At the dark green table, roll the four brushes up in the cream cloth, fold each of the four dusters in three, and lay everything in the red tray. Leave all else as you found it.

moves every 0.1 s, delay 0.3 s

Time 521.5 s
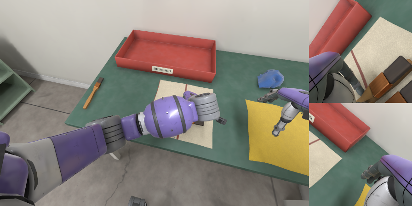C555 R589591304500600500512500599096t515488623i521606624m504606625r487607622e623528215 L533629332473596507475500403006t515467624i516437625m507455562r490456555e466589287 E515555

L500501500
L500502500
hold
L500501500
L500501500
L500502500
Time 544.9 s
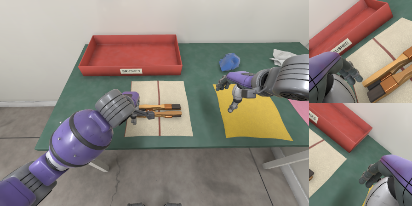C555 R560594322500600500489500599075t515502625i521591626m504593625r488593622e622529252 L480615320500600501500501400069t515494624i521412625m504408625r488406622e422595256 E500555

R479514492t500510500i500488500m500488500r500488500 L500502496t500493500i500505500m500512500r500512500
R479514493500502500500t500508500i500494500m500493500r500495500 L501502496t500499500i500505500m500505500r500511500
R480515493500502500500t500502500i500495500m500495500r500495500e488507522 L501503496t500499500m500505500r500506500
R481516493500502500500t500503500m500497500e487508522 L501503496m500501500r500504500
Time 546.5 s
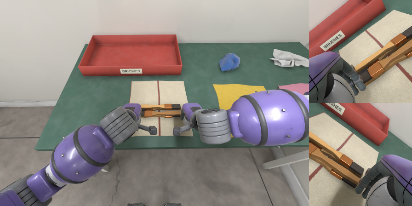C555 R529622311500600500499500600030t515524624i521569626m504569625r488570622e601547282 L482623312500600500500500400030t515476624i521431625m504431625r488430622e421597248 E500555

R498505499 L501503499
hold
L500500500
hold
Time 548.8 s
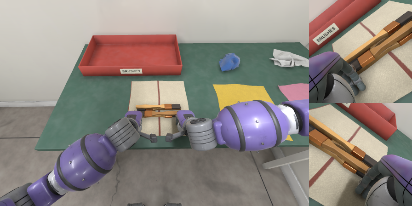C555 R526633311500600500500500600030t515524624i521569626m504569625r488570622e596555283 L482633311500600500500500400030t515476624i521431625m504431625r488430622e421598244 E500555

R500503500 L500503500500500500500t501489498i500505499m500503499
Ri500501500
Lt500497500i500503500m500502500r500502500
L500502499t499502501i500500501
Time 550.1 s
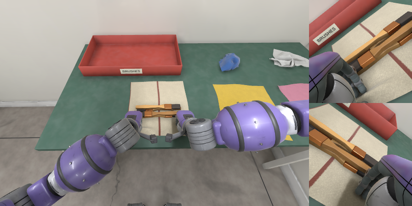C555 R526633312500600500500500600024t515527624i521566625m504566625r488566622e596556284 L482634311500600500500500400002t516457620i521442623m504439623r487438622e421598243 E500555

Rt500504500i500495500m500495500r500494500 Lt503478488i499518493m500505499
Rt500504500i500495500m500495500r500494500 L499503500r500503500
Rt500504500i500495500m500495500r500494500 Lt504477487i501519492m500506498r500503500
R500503499t500504500i500494500m500495500r500494500 Lt504476487i501520492
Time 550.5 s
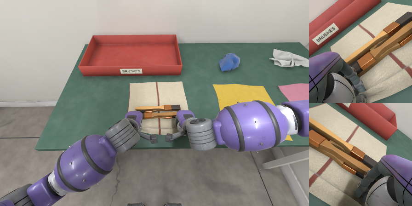C555 R526633312499600500500500600015t515531624i521561625m504560625r488559622e596556284 L482633311500600500500500400000t516455620i520442623m505445622r487442622e421598243 E500555

Rt500504500i500494500m500495500r500494500 Lt504476487
Rt500504500i500494499m500495500r500494500 L500502500t503476487i498520492m501505498r500501499
Rt500504500i500494499m500495500 Lt505475487m501506498r500502500
Rt500505500i500495499m500495500 L499503500t505475486i502521491
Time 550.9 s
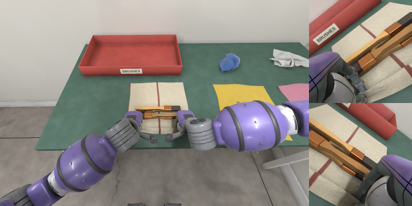C555 R526633312499600501500499600004t515535624i521554626m504554625r487552622e596556284 L482633311500600501500501400000t515454620i520442624m504447622r487445622e421598243 E500555

R501502500t500505500 Lt505474485m500507497
Rt501507498i499495498m500498499 Lt504474485i500522491r500501500
Rt502523491i498486494m501493496 Lt502474485r500501500
Rt505536482i497478489m501489493 Lr500502500
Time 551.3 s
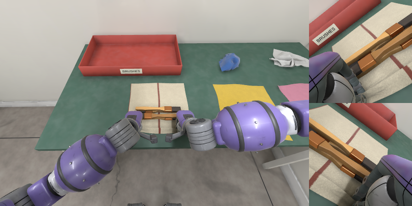C555 R526633312499600500500500600000t515537625i521551626m504549626r487547622e596556284 L482633311500600501500501400000t516454621i520442625m504447623r487447622e421598243 E500555

Rt506540478i498474487m501487493 L498503500t504473485i499522490m501506498
L498502500
R500503500 Li499523490
L499503500t505473484m502507497r500501499
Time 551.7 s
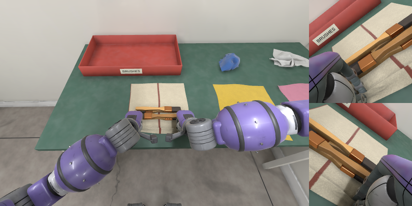C555 R526633312500600500500500600000t515539625i521551626m505549626r487547622e596556284 L483633311500600501500501400000t516454621i520443625m503449622r487449622e421598243 E500555

Lt504472484
Li496523489
Lm500508496r500501500
hold
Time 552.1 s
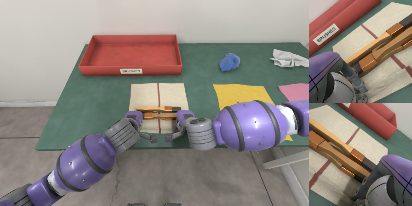C555 R526633312500600500500500600000t515539625i521550626m505548626r487547622e596556284 L482633311500600501500501400000t517454621i523443625m504449624r487450621e421598243 E500555

R501502499
L500502500t503471483i496524489
hold
R500503500 L500503500t503471483
Lm501508496
hold
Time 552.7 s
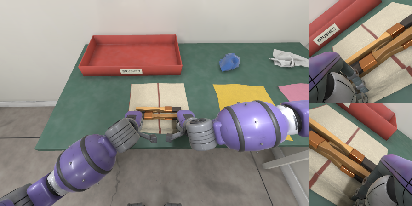C555 R526633312500600500500500600000t515539625i521550626m505548626r487547622e596556283 L482633311500600501500501400000t517454622i523443626m504449624r487451621e421598243 E500555

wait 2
R501499500498500500500 L499499501498500500500
R501496501496500500500 L499496502496500500500
R501492504494500500500 L499492505494499500500
R501489506493499500500 L500489506492499501500
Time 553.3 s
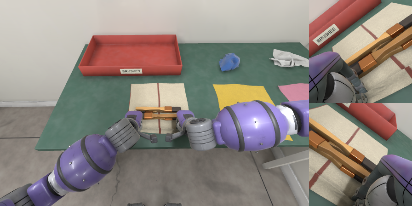C555 R526633312500600499500501600000t515539625i521550626m505548626r487547622e596555284 L482633311500600500500500400000t516454622i521443626m504449624r487451621e421598244 E500555

R501488508492499499500 L500488508491500501500
R501489509490500499500 L500489510490500500500
R500490511490500500500 L500491512489500500500i499525488
R500492512490500500500 L500491512490500500500
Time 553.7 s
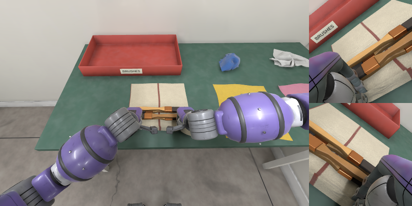C555 R526629313500599490499510599000t515539625i521550626m505548626r487547622e597551285 L482629313500599489500489401000t517453622i520443626m504449624r487451621e424598250 E500555

R501494512491500500500 L500494512491500500500
R500495511491500500500 L500495511492500500500
R500497509494500500500e495491507 L500497509494500500500
R500498507496500500500 L500498506496500500500
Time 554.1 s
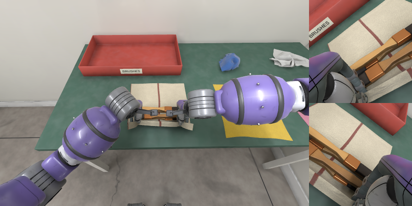C555 R526625317500597477499523597000t515539625i521550626m505548626r487547622e596547287 L482625317500597477500477403000t517453622i521443626m504449624r487451621e427597256 E500555

hold
L500500501499500500500
hold
hold
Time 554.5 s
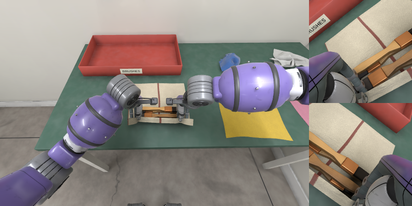C555 R526624320500595469499531595000t515539625i521550626m505548626r487547622e594543290 L482624320500595469500469405000t517453622i521443626m504449624r487451621e430595262 E500555

hold
hold
R500500502497500500500 L500500502498500500500
R500500505494500500500 L500499505495500500500
R501499509491500500500 L500498508492500500500
